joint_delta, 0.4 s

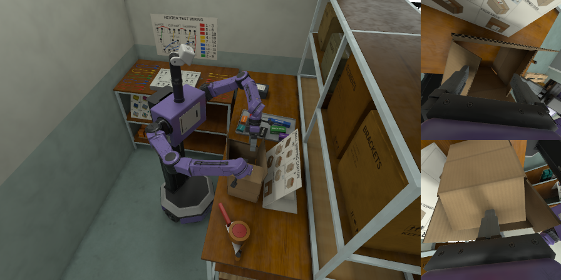R joints 98 31 97 54 -13 -116 -36, 605 -133 259, -16 62 -76, -97 -26 -1, 0. L joints 122 21 75 77 -32 -86 -71, 569 3 291, 19 -33 -92, 48 -79 38, 94. Torso joints 783. Base. Camera 927 -859 1276, -42 56 -72, 81 59 -1

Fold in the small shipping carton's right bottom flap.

R476495489546433541486500 L433293436253583335515500 B500500500
